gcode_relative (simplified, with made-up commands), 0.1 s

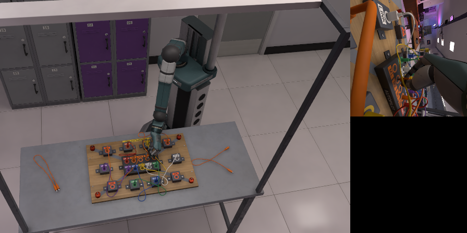R 546 361 69, 62 -8 -78, 27 95 12, 1, tips 15 36 125, 16 58 126, 7 44 64. Base. Camera 1314 1243 1846, -46 -44 -77, -76 64 10

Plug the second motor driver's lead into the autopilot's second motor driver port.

G91 G1 X0.0 Y0.2 Z-0.8 A0.0 B0.0 C0.0 S0.0
